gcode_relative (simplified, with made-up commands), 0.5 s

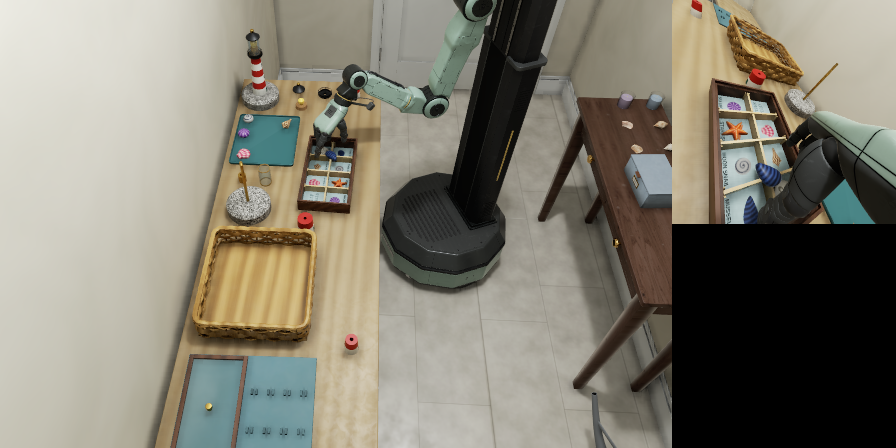R 573 26 85, 0 0 -100, 94 35 0, 71, tips 19 -4 149, 19 120 150, 8 52 90, -13 48 79. Base. Camera 1041 1440 1522, -20 -59 -79, -94 33 0

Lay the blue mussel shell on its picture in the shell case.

G91 G1 X0.0 Y-0.7 Z0.9 A0.0 B0.0 C0.0 S41.9
M100 (thumb) 0.1 17.2 0.2
M100 (index) 0.1 -17.3 0.6
